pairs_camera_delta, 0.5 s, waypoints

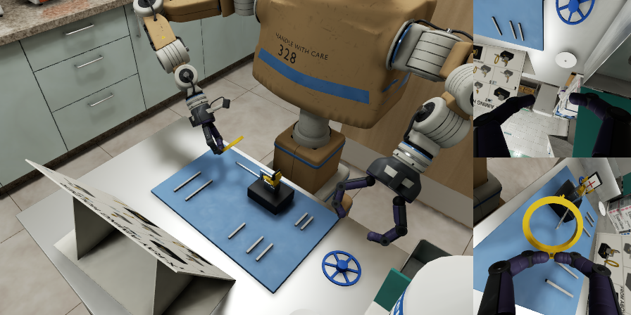R -44 -9 1020, 41 91 4, -17 12 -98, 6, tips 0 -12 130, 0 10 130. L 214 131 658, -55 81 23, 78 59 -21, 49, tips 0 33 130, 0 -33 130. Base. Camera 768, 0 -73 -69

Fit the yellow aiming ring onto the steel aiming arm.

R: position x=+11 y=+0 z=-3 rotation rx=+2.5 ry=+31.0 rz=-18.1 grip=-6 thumb thumb_x=+0 thumb_y=+9 thumb_z=-5 index index_x=+0 index_y=-15 index_z=-9 | L: position x=+0 y=+0 z=+0 grip=+1 thumb thumb_x=+0 thumb_y=+0 thumb_z=-1 index index_x=+0 index_y=+0 index_z=+0 | base forward=+0 left=+0 turn_left=+0.0
